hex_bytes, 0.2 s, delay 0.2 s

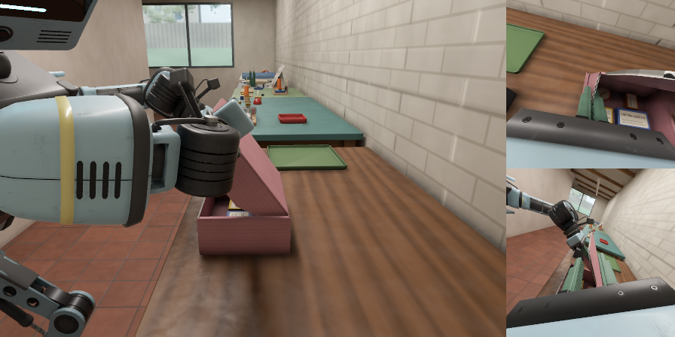R -61 108 561, -4 1 100, 81 -59 4, 28. L -35 207 788, 81 59 -1, -2 1 -100, 2. Base. Camera 358, 0 32 95, 100 1 0

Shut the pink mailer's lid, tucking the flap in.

7FD806809800800800FF9800800800800800800FF2800800800
